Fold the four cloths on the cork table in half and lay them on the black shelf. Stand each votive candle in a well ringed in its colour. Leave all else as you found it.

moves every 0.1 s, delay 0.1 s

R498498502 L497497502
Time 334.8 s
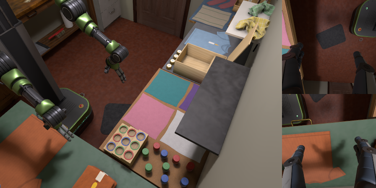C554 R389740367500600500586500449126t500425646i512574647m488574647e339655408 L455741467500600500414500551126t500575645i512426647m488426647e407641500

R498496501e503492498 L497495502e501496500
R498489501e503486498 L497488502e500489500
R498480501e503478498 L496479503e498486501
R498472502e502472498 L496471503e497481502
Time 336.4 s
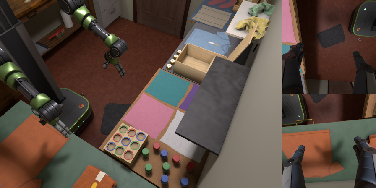C554 R389729367501600500586499449124t500429646i512570647m488570647e339644408 L455730467501600500414501551124t500571646i512430647m488430647e407631501

R500505509494500490500t500511499i500490499m500490499 L490501502494500490500t500489500i500511500m500511500
R499505514492500487500t500511500i500489500m500489500 L487502502492500487500t500489500i500511500m500511500
R499505518491500486500t500508500i500494500m500494500 L485503501491500485500t500495500i500501500m500501500
R501504521491500486500t500507501i500495501m500495501 L482503501491500485500t500493500i500505500m500505500
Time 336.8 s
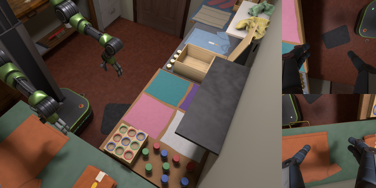C554 R390732369512599493585486449096t500443646i512556647m488556647e332653414 L453731467512599493415514551096t500557646i512444647m488444647e393650509

R502503523492500487500t500502500i500498500m500498500 L480502501492500487500t500498500i500502500m500502500
R500502527493500489500t500505500i500496500m500496500 L477502502493500489500t500496500i500504500m500504500
R498501531495500491500t500515499i500488500m500488500 L474502503495500491500i500504500m500504500
R495500537496500492500t500501500i500500499m500500499 L469502504496500493500t500490500i500507500m500507500
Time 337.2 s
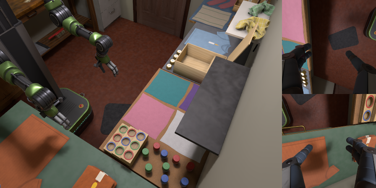C554 R391733377525595484582470451086t500448646i512552647m488552647e321663424 L446732467526595485418530549089t500553646i512447647m488447647e379662517

R492500541496500493500t500510500i500491500m500491500 L465501505496500493500t500499500i500502500m500502500
R488500546496500493500t500493500i500504500m500504500 L460501506496500494500t500493500i500505500m500505500
R485500551496500493500 L456501508496500494500t500504500i500499500m500499500
R482500556496500493500 L452501509496500494500
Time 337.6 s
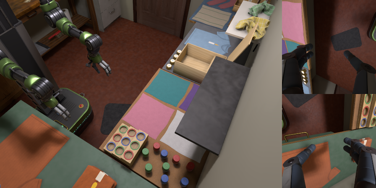C554 R389733390533592480579461453076t500454646i512547647m488547647e311669434 L435732468533592481421538547079t500548646i512451647m488451647e366669525

R480500560496500494500 L448501510496500493500
R478500564496499494500 L445500511496500493500
R477500567497499494500 L443500512496500494500
R477500565497500494500 L445500512496500495500
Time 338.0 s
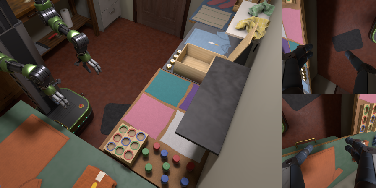C554 R382733409539589476576454455084t500449646i512550647m488550647e295674445 L419733471540589477424546546084t500551646i512450647m488450647e350673535

R478500559497500494500 L449500511496500495500
R482500548 L458500509497500496500
R486500537499500497500 L468500507498500497500
R491500522500500498500 L480500504
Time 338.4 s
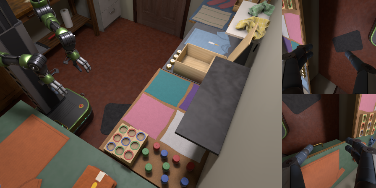C554 R376733427544585473573448456085t500449646i512550647m488550647e280674451 L403732474545585474427552544084t500552646i512450647m488450647e338674548

R495500511
hold
L499500501
hold
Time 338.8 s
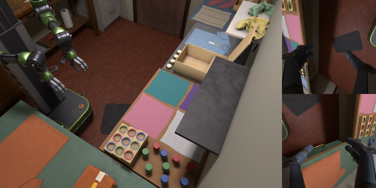C554 R374733431545585473573447456085t500449646i512550647m488550647e276674451 L400733475546585473427553543084t500552646i512450647m488450647e336674552

hold
hold
hold
R499499501 L498499501
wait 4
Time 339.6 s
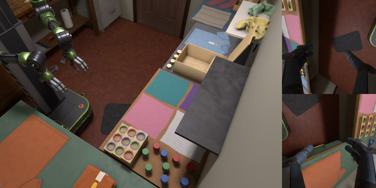C554 R374733432545585473573447456085t500449646i512550647m488550647e276674451 L399733475546585473427553543084t500552646i512450647m488450647e336674552

B506500500
B516501500
R500500500 B528503500
B538504500
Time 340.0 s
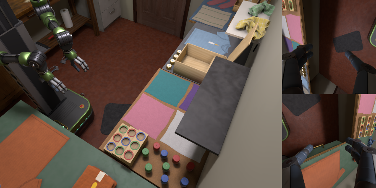C554 R376732430546584473572446456085t500449646i512550647m488550647e278674450 L402732474546584473427554543084t500552646i512450647m488450647e338674551

B546504500
B553504500
B556505500
B558505499
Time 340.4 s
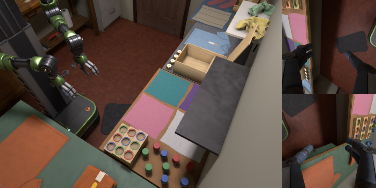C554 R396733421545585473573447456085t500449646i512550647m488550647e295674442 L421733464546585473427553543084t500552646i512450647m488450647e355674543

B556505499
B553504500
B548505499
B541504499
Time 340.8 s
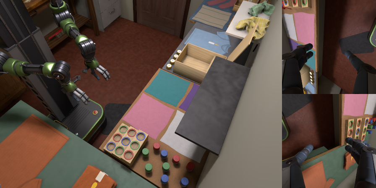C554 R413732410546584473572447456085t500449646i512550647m488550647e316674432 L439731454546584473428554544084t500552646i512450647m488450647e375674532

B530503500
B519502501
hold
B503503500
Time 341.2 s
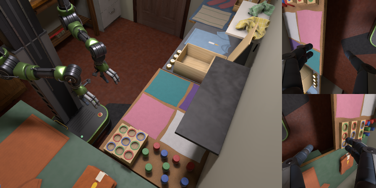C554 R428733406545585473573447456085t500449646i512550647m488550647e331674425 L454733449545585473427553543084t500552646i512450647m488450647e388674526

B506509500
B513517500
B519525500
B526532500
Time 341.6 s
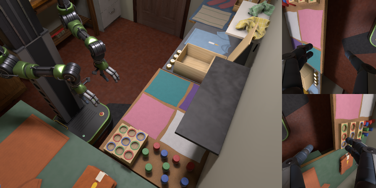C554 R429732408546584473572446456085t500449646i512550647m488550647e335674427 L454731452547584473428554544084t500552646i512450647m488450647e393674528

B532538500
B536543500
B538548500
B540551500
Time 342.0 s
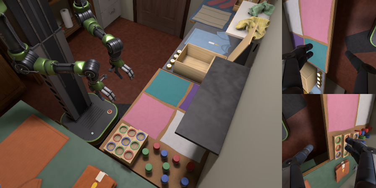C554 R453732415545585473573447456085t500449646i512550647m488550647e354674433 L478732459545585473427553543084t500552646i512450647m488450647e411674533

B542553499
B544554499
B546556500
B546556500
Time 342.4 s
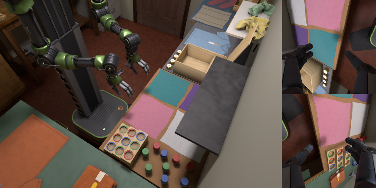C554 R478732426546585473572447456085t500449646i512550647m488550647e380674443 L503732469546585473427553543084t500552646i512450647m488450647e438674544

B548555498
B544553499
B540551500
B536547501
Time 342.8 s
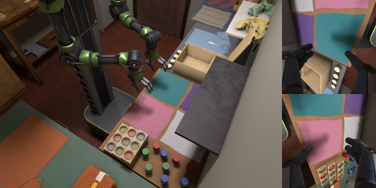C554 R507733434545585473573447456085t500449646i512550647m488550647e407674453 L533733477545585473427553544084t500552646i512450647m488450647e464674555

B532543501
B528539502
B525533501
B519523500
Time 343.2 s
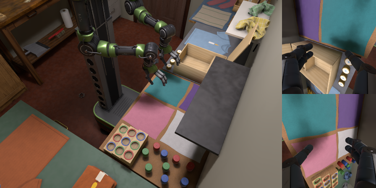C554 R528732447545585472573447457085t500449646i512550647m488550647e427674462 L553732490545585472427553543084t500552646i512450647m488450647e487674563

B513514499
B507505499
hold
hold
